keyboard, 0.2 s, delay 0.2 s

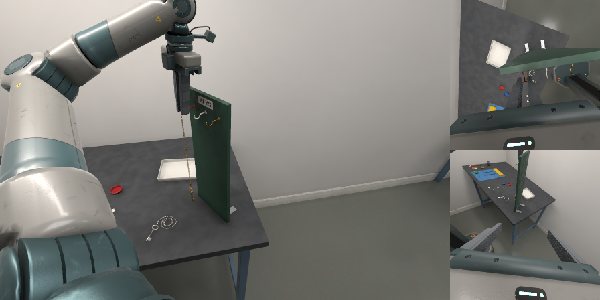R 441 231 297, -60 63 49, 59 -7 81, 128. L -128 259 597, -8 100 4, 62 8 -78, 15. Camera 1541, 0 57 82, 100 0 0

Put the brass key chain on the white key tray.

L> a5 r13 s5 x15
